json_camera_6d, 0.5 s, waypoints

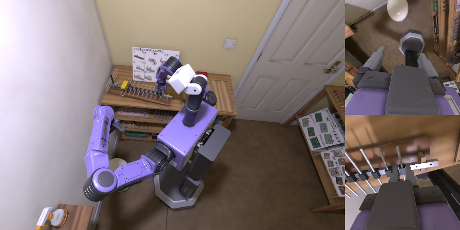R -95 -186 1501, -6 55 83, 97 21 -7, 20. L -337 111 998, -5 55 83, 59 -65 47, 94. Base. Camera 1233, 6 -55 -83
{"right": {"position": [-0.095, -0.186, 1.501], "rotation": [0.217, -0.806, 0.550, 0.974, 0.213, -0.072], "gripper": 0.020}, "left": {"position": [-0.337, 0.111, 0.998], "rotation": [-0.802, -0.519, 0.294, 0.594, -0.651, 0.472], "gripper": 0.094}, "base": [0.000, 0.000, 0.000]}

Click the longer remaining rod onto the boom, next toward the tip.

{"right": {"position": [-0.095, -0.187, 1.500], "rotation": [0.216, -0.804, 0.553, 0.975, 0.209, -0.078], "gripper": 0.026}, "left": {"position": [-0.337, 0.112, 0.998], "rotation": [-0.802, -0.519, 0.294, 0.594, -0.651, 0.472], "gripper": 0.094}, "base": [0.000, 0.000, 0.000]}
